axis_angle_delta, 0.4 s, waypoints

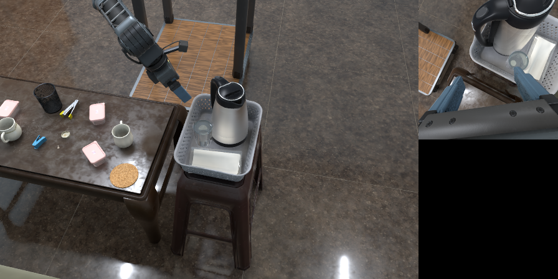R 795 160 729, -23 37 -90, 81 58 4, 94. Camera 1539 420 1501, -59 -13 -80, -21 98 -1

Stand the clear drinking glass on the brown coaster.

position: 6.5 6.6 -4.6; rotation: 0.25 0.34 -0.91 12.4
